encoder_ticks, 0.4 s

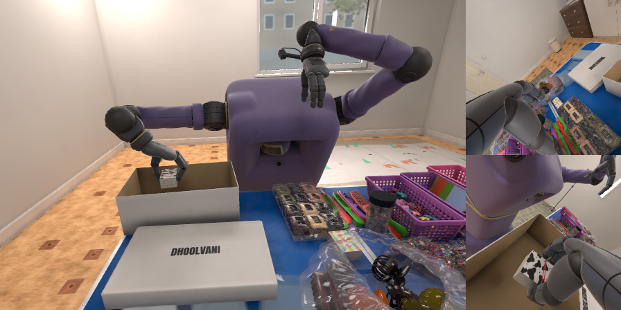R joints 144 84 -106 107 131 -86 -70, 507 -382 119, -1 1 -100, -7 100 1, 39, tips 17 12 106, 26 66 106, 7 66 106. L joints 148 14 -63 114 94 -115 99, 476 25 317, 0 0 -100, -100 0 0, 83, tips 17 11 104, 26 -92 107, 7 -92 107. Torso joints 9. Camera 1147 -211 409, -94 2 -34, 4 100 -4
3684,3008,843,3268,3533,1070,1257,39,17,12,106,26,66,106,7,66,106,3736,2206,1328,3340,3115,734,3174,83,17,11,104,26,-92,107,7,-92,107,9

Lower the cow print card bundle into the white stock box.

3577,3022,806,3285,3486,1178,1179,24,16,27,104,26,55,104,7,60,105,3737,2206,1328,3340,3116,734,3174,83,17,11,104,26,-92,107,7,-92,107,9
